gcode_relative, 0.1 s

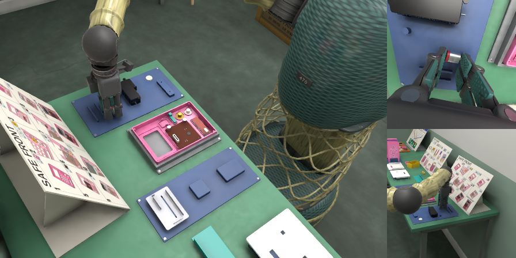R 747 -253 28, 0 1 -100, 18 98 1, 29. Camera 1017 394 799, -43 -46 -78, -79 60 8

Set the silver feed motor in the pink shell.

G91 G1 X0.0 Y0.0 Z0.0 A0.0 B0.0 C0.0 S40.2
